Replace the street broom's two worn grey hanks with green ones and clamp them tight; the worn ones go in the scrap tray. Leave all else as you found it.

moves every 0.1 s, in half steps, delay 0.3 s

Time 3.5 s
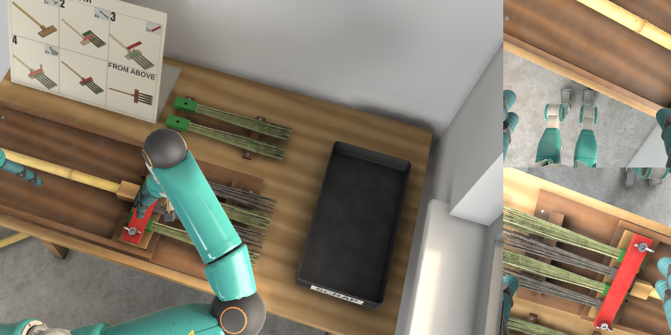C562 R473767367500600500400500492126t500425646i512574647m488574647e505736305 L381770379500600500600500508126t500575645i512426647m488426647e309724362

hold
B501498499
B502494497
B504489495
B507483492
B509477489
B511473487
B512470486
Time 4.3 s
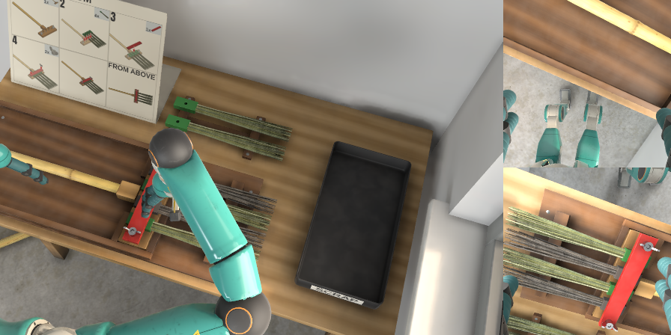C562 R478766367501600500400501493126t500425646i512574647m488574647e509736305 L386769381500600500600500506126t500575645i512426647m488426647e314724365

B513467485
B514464483
B515463482
B514464483
B514465483
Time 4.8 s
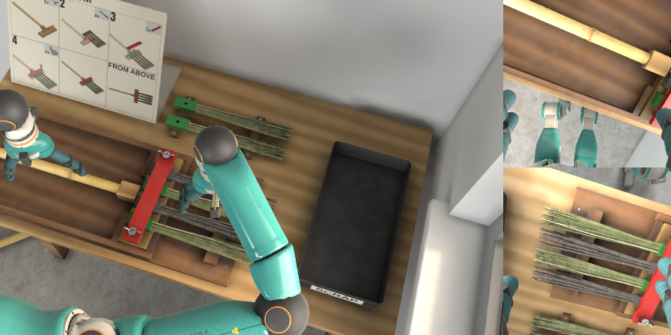C562 R499766369501600500400501498126t500425646i512574647m488574647e527736305 L408769388500600500600500501126t500575645i512426647m488426647e335724376

B513467484
B512469485
B511472487
B509477489
B507483492
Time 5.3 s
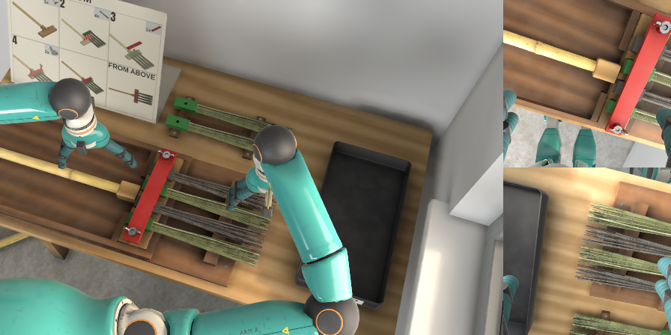C562 R524767369500600500400500505126t500425646i512574647m488574647e547736304 L434770394500600500600500494126t500575645i512426647m488426647e360724386

B505488494
B502494497
hold
hold
hold
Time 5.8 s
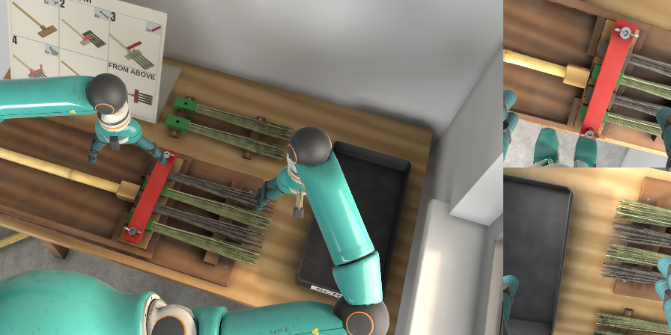C562 R535767369500600500400500508126t500425646i512574647m488574647e556736303 L446770396500600500600500492126t500575645i512426647m488426647e372724390

hold
hold
hold
hold
R482504522511496513500t500504500i500496500m500496500 L500502497500504500500t500496500i500504500m500504500
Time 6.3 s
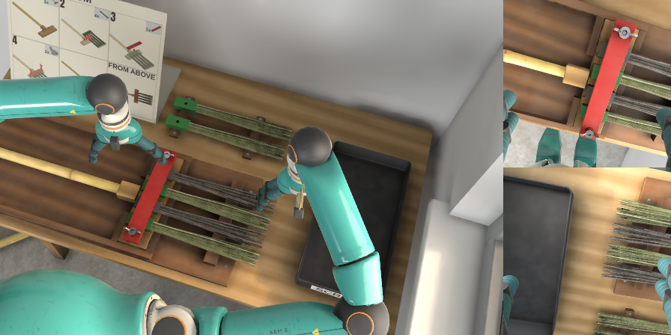C562 R534767369500600500400500507126t500425646i512574647m488574647e556736303 L445770396500600500600500492126t500575645i512426647m488426647e371724390

R462508546524492525500t500512500i500488500m500488500e504514498 L500504493500506500500t500488500i500512500m500512500
R439504572540486541500e506522495 L501508491500510500500t500488500i500512500m500512500
R420494588550484553500t500510499i500489499m500489499e507522490 L501510488500514500500t500490500i500511500m500511500
R418482591556484560500t500507499i500490499m500490499 L502512484500516500500t500493500i500511500m500511500
R422472589559486562500t500506500i500489500m500489500 L501512481500518500500t500494500i500511500m500511500
R434468585562492564500t500506500i500488500m500488500 L501516478500524500500t500494500i500511500m500511500
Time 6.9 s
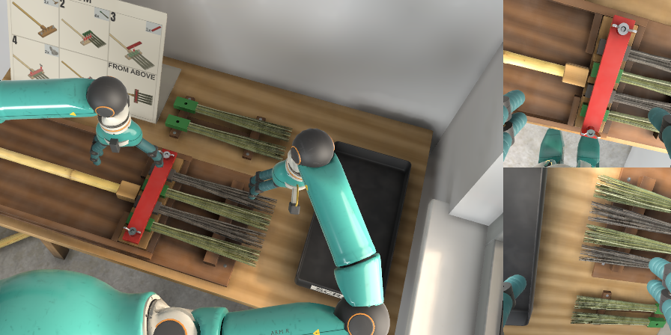C562 R524767381478596519402478498109t500436646i512562647m488562647e557739302 L445771394500600500599500486109t500564646i512438647m488438647e371725391

R447468580562498564500t500506500i500487500m500487500 L502516477500526500500t500494500i500511500m500511500
R467490563551506556500t500507500i500488500m500488500 L501516478500522500500t500493500i500511500m500511500
R483516547536510546500t500508500i500488500m500488500 L501514481500520500500t500492500i500511500m500511500
R490530537529512543500t500509500i500489500m500489500 L500512483500518500500t500491500i500512500m500512500
R487530535524512539500t500509500i500495500m500495500 L500512483500518500500t500491500i500505500m500505500
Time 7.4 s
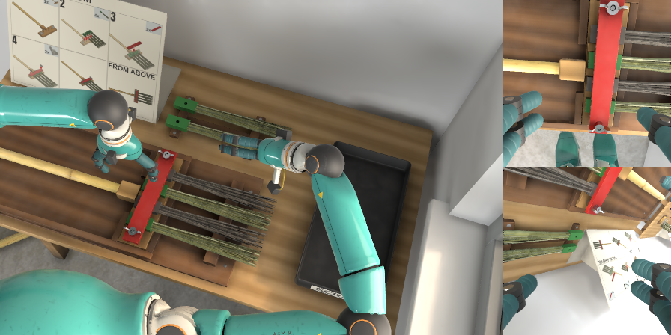C562 R505760405433549556428439467083t500446645i512545646m488545646e558744298 L445775389500600500594500467084t500555646i512453647m488453647e371727392

R479526529514514535500t500509500i500496500m500496500 L500512486500516500500t500491500i500505500m500505500
R471522526506512529500t500509500i500498500m500498500e504528522 L499510487499514502500t500492500i500503500m500503500
R471520523503510527500t500502500i500497500m500497500e503530527 L501508488500512500500t500499500i500501500m500501500
R473520525503512527500t500510499i500490499m500490499e505546523 L501508488498512499500t500494499i500507499m500507499
R471516526500512527500t500505500i500499500m500499500e505554528 L501510488498514499500t500496500i500501500m500501500
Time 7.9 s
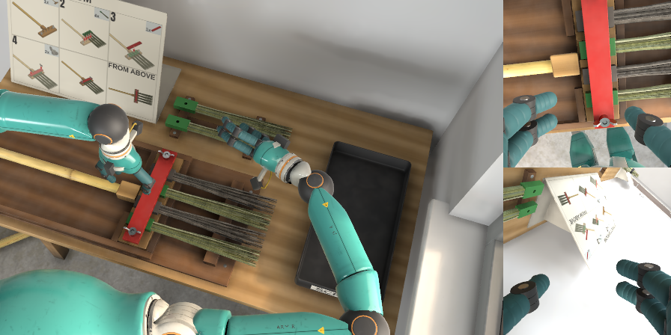C562 R500765414430511571448425460060t500458646i512535647m488535647e560752301 L445778385500600500588500452061t500542646i512464647m488464647e371729392

R469508537488514523500t500511499i500494499m500494499e500534542 L500510486500516500500t500495500
R471496548476514520500t500501500i500504500m500504500 L500510486500516500500t500494499i500503499m500503499
R473490552468514517500t500499500 L500510483500516500500t500498500i500499500m500499500
R473488552468516517500 L500512483500516500500
R471492548463518513500e492498559 L502512484500516500500
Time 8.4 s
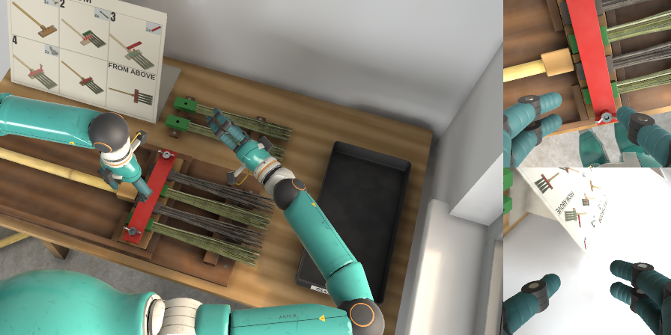C562 R493768423438499578462413469043t500469645i512529646m488529646e560761311 L446780381500600500581500441051t500536646i512468647m488468647e372730393

R470498542457516511500e489500561 L500514483500518500500e503508502
R470500538453516511500e484518567 L500514483500520500500e504506501
R465506532450518508500e475534583 L501514481500522500500
R456514520440522504500e463524599 L501518478500524500500
R451518509431524500500e451506613 L500518476500524500500
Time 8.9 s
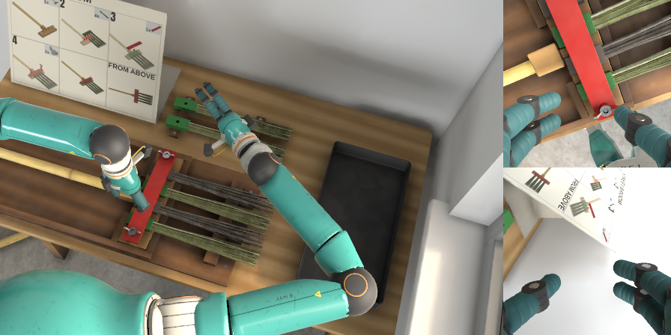C562 R486767436449519584472404505049t500466645i512532646m488532646e558762327 L445783377500600500570500429050t500534646i512467647m488467647e373732393

R447526492425526491500 L500518476500524500500
R442532471422524479500 L502516477500524500500
R443538449424518465500 L501514478500522500500
R445546433425508456500e402454602 L500514480498520499500
R454550427430498457500e412456578 L499512484498518499500
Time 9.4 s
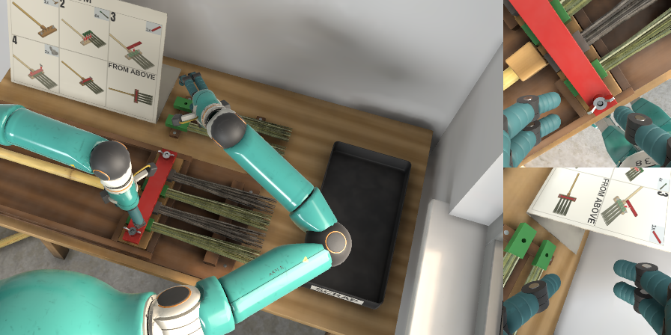C562 R473775437470572563480431569049t500466645i512533646m488533646e543763357 L446788370500600500551500414050t500534646i512467647m488467647e375735394

R466552431435492463500e431454552 L501508488500514500500
R480548446447490477500e453466531 L501508491500510500500
R487536463464492489500e475476514 L500504493500508500500
R494524481481496496500 L501504496
R497508493493498500500
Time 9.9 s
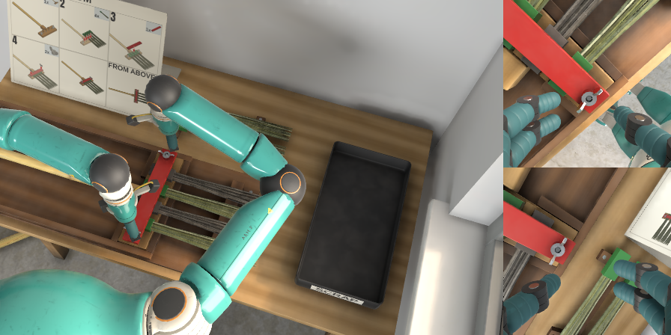C562 R462788420498599513467487593049t500466645i512533646m488533646e523752376 L446791366500600500538500408050t500534646i512467647m488467647e376737394

hold
hold
R490516515 L487514511
R481532526 L476530523
R484544523 L480540520
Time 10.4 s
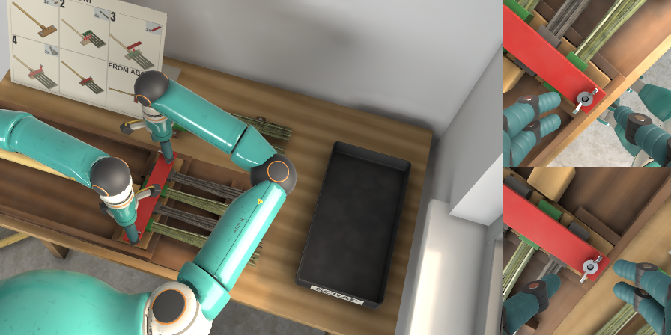C562 R461792416500600500464500593049t500466645i512533646m488533646e522751377 L446792365500600500536500407050t500534646i512467647m488467647e376737394

R495544514500502500500 L495540511
R521526512500506500500 L519526511502504501500
R538508520500510500500 L538510520502510501500
R530500537502510501500 L530500537500512500500
R509500549502510501500 L508498550500510500500
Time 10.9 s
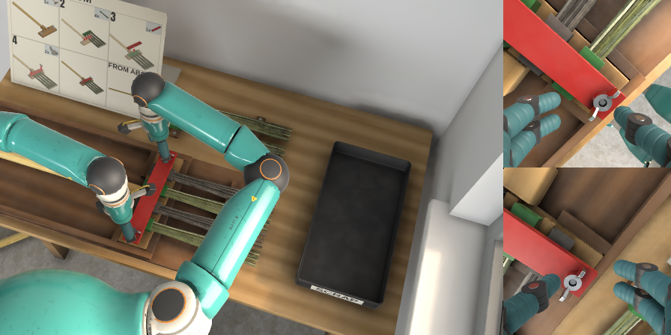C562 R459801420500600500464500593049t500466645i512533646m488533646e520756379 L443800369500600500536500407050t500534646i512467647m488467647e374743396

R482500546500510500500 L482500549500510500500
R461500534501512498500t500503500 L463500535500510500500t500497499
R453500508501512498500t500504500 L454500506501510498500t500496499
R451500479500510500500e483494507 L455500480500512500500
R471498457500510500500t500502500 L471500457500512500500
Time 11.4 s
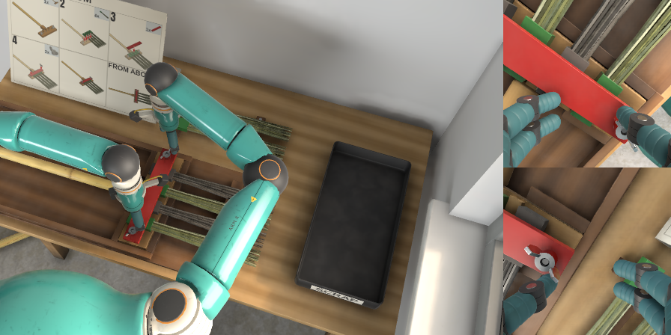C562 R462801430500600499474501597053t500463646i512533646m488533646e515756381 L446800379500600500526500403053t500537646i512467647m488467647e372745397

R496498448500512500500 L496498448500512500500
R524500453500512500500 L525498451500512500500
R545502468500512500500t500497500 L546500467499512502500t500503501e557492492
R555500495499512502500t500496500 L555500495500510500500t500504501e553492491
R552500520499510502500t500495500 L554500521500510500500t500505501
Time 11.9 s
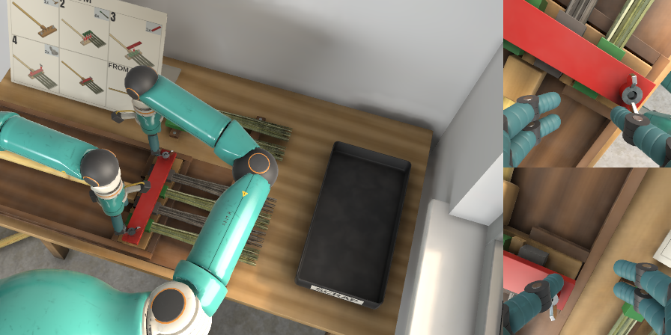C562 R455800423500600500484500599046t500470645i512533646m488533646e516755380 L439800372500600500516500401046t500530645i512467647m488467647e370744397

R534500542500510500500t500496501 L536500543500510500500
R513500554500512500500 L510500554500510500500
R483500547500512500500 L482500549501510498500
R462500532501510498500t500504500 L461500534501512498500t500497499
R451500507501510498500t500505499 L454500506500512500500t500496499
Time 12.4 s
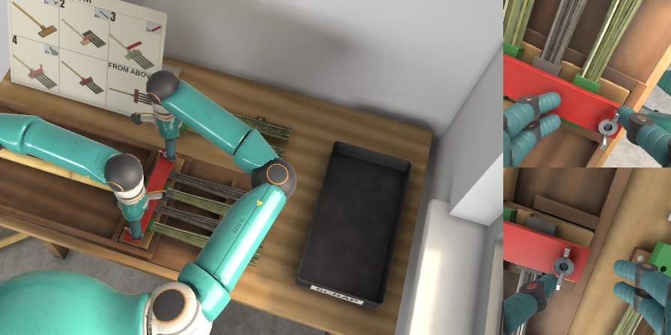C562 R466800425500600500494500600054t500462646i512533646m488533646e520756378 L450800374499600500506500400053t500537646i512467647m488467647e378744396

R445500480502510501500t500505499 L451500479499512502500t500495499
R466498458502512501500 L470500459500512500500t500498500
R494500447500512500500 L496500448500512500500
R527500453500512500500 L525500451500512500500
R546500467499512502500t500497501e550494472 L546500467500510500500
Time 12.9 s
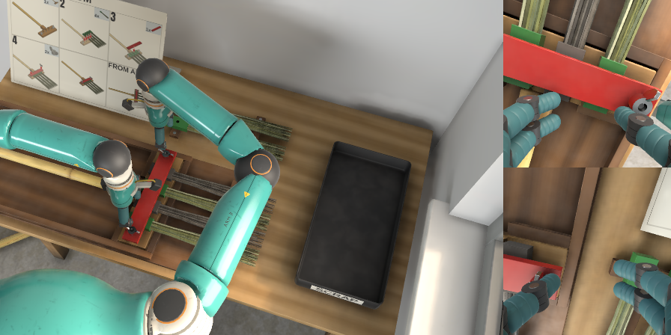C562 R457800428500600500504500600048t500468645i512533646m488533646e514756382 L441800378500600500496500400048t500532645i512467647m488467647e369745397

R553500494499510502500t500496501 L556500494500510500500t500504501
R552500520500510500500t500496501 L553498518500510500500
R534500542500510500500t500497500 L534498542500510500500
R512500553498512499500 L512500553500510500500
R483500547498510499500t500502500 L483500547501512498500
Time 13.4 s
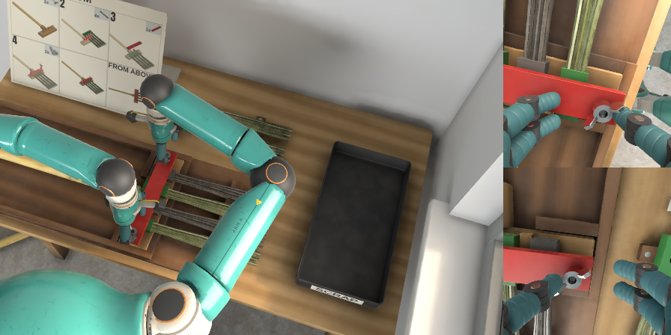C562 R465800421500600500514500599050t500465646i512533646m488533646e524755376 L449800370500600500485500401051t500535646i512467647m488467647e380745395

R462500532501510498500t500505500 L461500534501512498500t500496500
R449500506503512500500t500506499 L452500505500510500500t500496499
R447500482502512501500t500505499 L454500479500510500500t500496499
R470500459502512501500t500501500 L470500456500512500500
R495500445500512500500 L495500445499512502500e510488497
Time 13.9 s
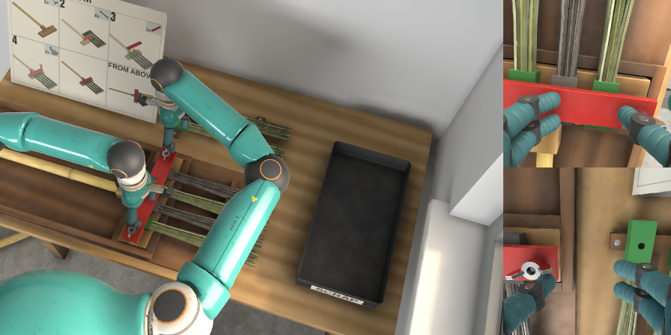C562 R464800430500600499524501597052t500464646i512533646m488533646e516755381 L448799380500600500475500403051t500536646i512467647m488467647e374746397

R525500451500512500500t500497501 L525500451499512502500e536492494
R545500468500510500500t500496501 L546500467500512500500t500504501e550496492
R553500494499510502500t500496500e541492473 L555500492500510500500
R552498517499510502500t500496500e524492483 L554500517500510500500t500503501
R535498540500512500500e500498500 L535500540500510500500
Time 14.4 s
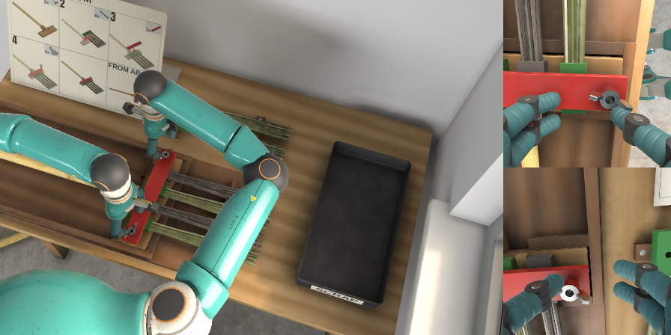C562 R462800420500600501535499594047t500469645i512533646m488533646e522756377 L446799370500600500465500406047t500531645i512467647m488467647e377745396

R513502551498510499500e481502513 L510502551500510500500
R482500546500510500500t500503500 L481500548501512498500t500497500
R460498533501512498500t500505500 L462498532501512498500t500496499
R449498506501512498500t500504500 L452498505500510500500t500495499
R451498479502512501500t500503500 L454500479500510500500
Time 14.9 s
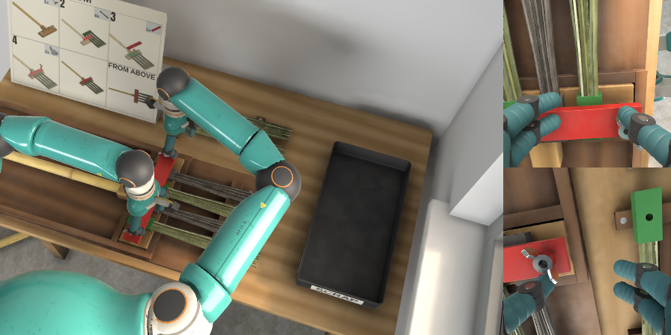C562 R470800427500600499544501590054t500461646i512533646m488533646e522755377 L454799376499600499456499410054t500538646i512467647m488467647e380746395

R470500456502510501500 L470500456500512500500
R494500447500510500500t500498500 L495500445500512500500
R524500453500512500500 L525500451499512502500t500503501
R542500469500512500500t500496500 L545500468500512500500t500504501
R543500489500510500500t500496501 L544500487500510500500t500504501
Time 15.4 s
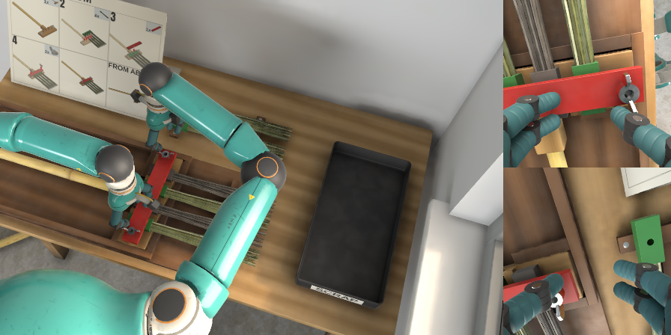C562 R461800424500600500553500585046t500470645i512533646m488533646e519755379 L445799374500600500447500415046t500530645i512467647m488467647e374746397

R532500503500510500500t500497501 L532500503500510500500t500502500
R517500507 L517500507
Rt500501500
Lt500497499
Rt500503499 Lt500496499
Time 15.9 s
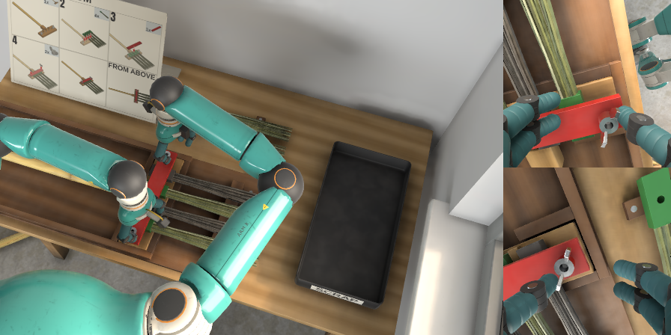C562 R469800419500600501561500579053t500463646i512533646m488533646e526755374 L453799369500600500439500421053t500537646i512467647m488467647e383746395

R500502500t500501499i500496500m500496500 L500500500t500499500i500504500m500504500
R489502492i500489500m500489500 L491500489i500512500m500512500
R476502483500502500500i500489501m500489501 L478500479t500497500i500502500m500502500
R470502483499508502500t500505500i500499500m500499500 L471504482500502500500t500486497i500508498m500508498
R471504492499514502500t500516497i500494498m500494498 L473504490500506500500t500474493i500514495m500514495
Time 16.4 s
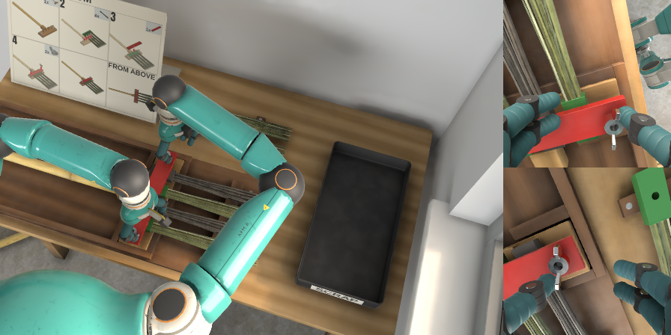C562 R468800419500600500561500579049t500463645i512529646m488529646e526755374 L452799368500600500439500421049t500537646i512471647m488471647e382746395

R478506496500516500500t500507500i500497500m500497500e487494508 L479504495t500495500i500505500m500505500
R485504497500512500500t500510500 L483504496500504500500t500499502i500502501m500502501
R491500499500506500500t500507499i500493499m500493499 L491502499t500504503i500497502m500497502
Rt500501500i500499500m500499500 Lt500489497i500507498m500507498
R500500500t500502500i500497500m500497500 L500500500t500498501i500500501m500500501
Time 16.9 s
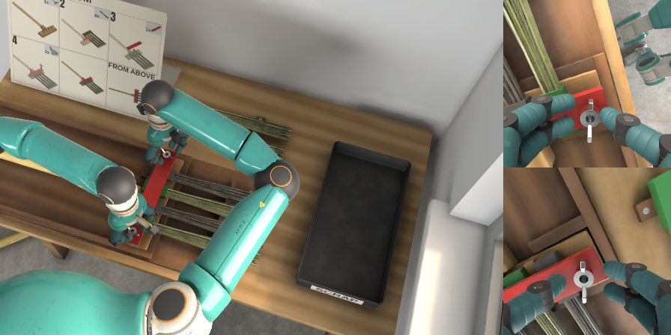C562 R462801416500600500569500573031t500474644i512522646m488522646e523755376 L446800365500600500436500423022t500521643i512481645m488481645e378746396

Rt500510497i500492498m500492498 L500500500t500495499i500504499m500504499
Rt500503501i500498501m500498501 Lt500501502i500500501m500500501
Rt500502502i500497501m500497501 Lt500497501i500503501m500503501
Rt500500502i500498501m500503501
Rt500503501i500496500 Lt500496501i500503501m500503501
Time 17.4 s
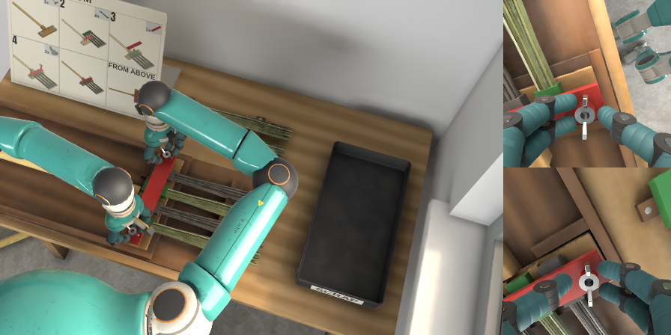C562 R462801416500600500570500572016t500482643i512515645m488515645e523755376 L445800365500600500436500423019t500519644i512483646m488483646e377747396

Rt500505500i500495500 Lt500495500i500505500m500505500
Rt500505500i500495500 Lt500495500i500505500m500505500
Rt500501500i500499500 Lt500500499i500506500m500501500
Rt500505498i500497498m500496499 Lt500496499i500502499m500503499
Rt500508496i500494497m500493498 Lt500491496i500505497m500507497
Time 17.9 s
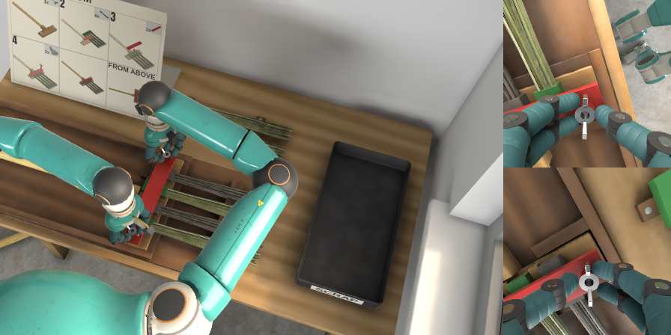C562 R461801416500600500570500572013t500484646i512512647m488517646e523755376 L445800365500600500436500423012t500515646i512487647m488486647e377747396

Rt500509496i500493497m500493498 Lt500486495i500507496m500510496
R500500500500494500500t500509496i500493497m500494498 L500500500500492500500t500489496i500506498m500508497
R503500500500458500500t500508497 L500500500500458500500i500506498m500508497
R503500500500418500500 L503500500500422500500
R503498500500398500500i500494498m500496499 L503500500500404500500t500490496m500509497e500482497
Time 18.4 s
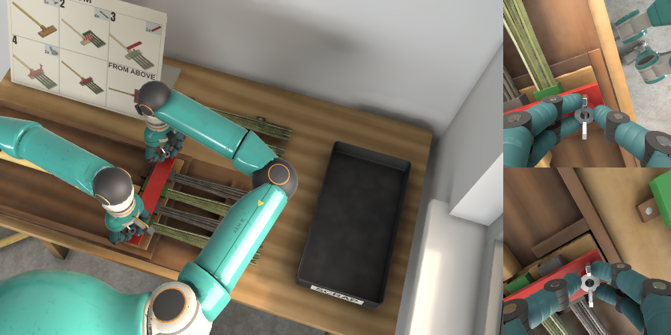C562 R461801416500600500569500573009t500486645i512511646m488514646e523755376 L445800365500600500437500422009t500514646i512489646m488487647e377747396

R503498500501394498500t500510496i500493497m500495498 L502498501500400500500
R504498501501394498500t500509497i500493498m500495499 L502496501500400500500
R503496502500394500500t500510496m500494498 L502496501500400500500m500511496e498480496
R503492502500394500500t500511495i500493497m500493497e500494500 L502492501500398500500t500489495i500507497m500512495
R503490502502400501500t500512495m500492497 L502490501500406500500t500487494m500513495
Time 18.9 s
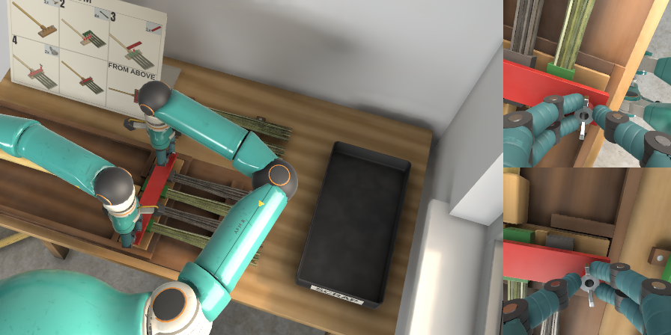C562 R462801416500600500488500599009t500486645i512510646m488514646e523756376 L446800365500600500515500401009t500513646i512489646m488486647e378743395

R502492501502438501500i500492497m500491497 L500492500500442500500
R500498500500476500500 L500498500500478500500
Rt500509496i500493497m500492497
Rt500507497i500494498m500494498
R498498499 L500498500
